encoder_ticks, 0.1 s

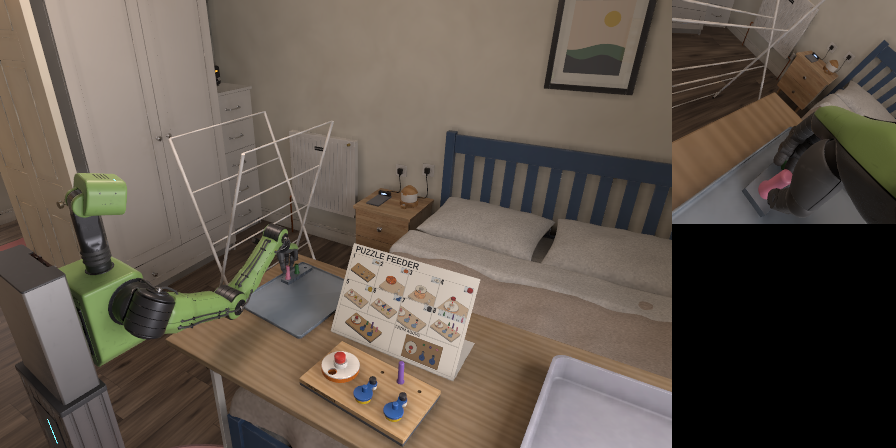R joints 55 -13 66 -85 -13, 705 -8 66, 0 0 -100, 93 36 0, 26, tips 14 26 124, 24 68 126, 7 67 125, -10 40 66. Torso joints 576. Base. Camera -373 -1116 995, 70 56 -44, 62 -79 -2
2674,1898,2796,1077,1905,26,14,26,124,24,68,126,7,67,125,-10,40,66,576,0,0,2048

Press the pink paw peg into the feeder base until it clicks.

2673,1898,2796,1078,1905,16,15,31,124,24,62,126,7,62,125,-10,40,66,576,0,0,2048
